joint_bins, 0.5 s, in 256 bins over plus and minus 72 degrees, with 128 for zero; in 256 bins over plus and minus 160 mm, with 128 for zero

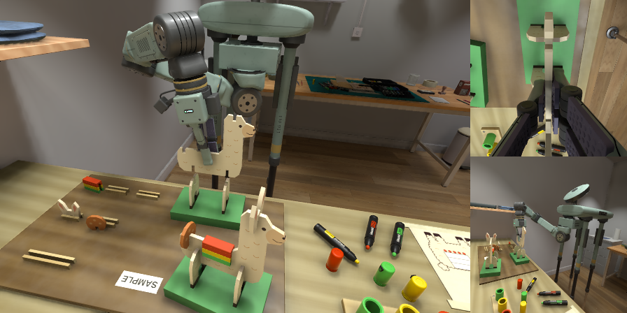R joints 67 110 -69 109 -55 94 137, 635 -1 975, -1 20 -98, -100 -6 0, 5. Torso joints 569. Base. Camera 1071 147 1251, -84 -17 -51, -22 97 5

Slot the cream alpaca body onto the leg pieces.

129 127 127 130 126 126 128 0 128 128 128 128
